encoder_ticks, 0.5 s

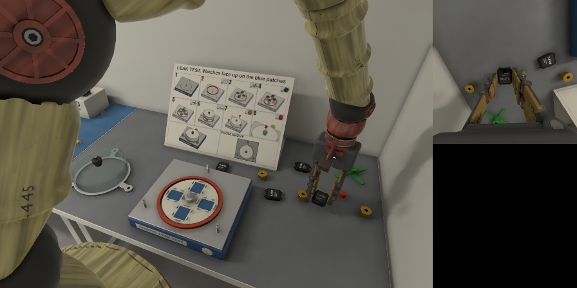R joints 19 30 31 82 0 37 -18, 614 -197 843, 0 0 -100, 2 100 0, 36. Torso joints 234. Base. Camera 66 -241 1393, 65 45 -61, 56 -83 -3
2260,2389,2405,2978,2047,2465,1849,36,234,0,0,2048

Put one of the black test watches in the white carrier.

2184,2244,2456,3137,2051,2401,2250,0,234,0,0,2048
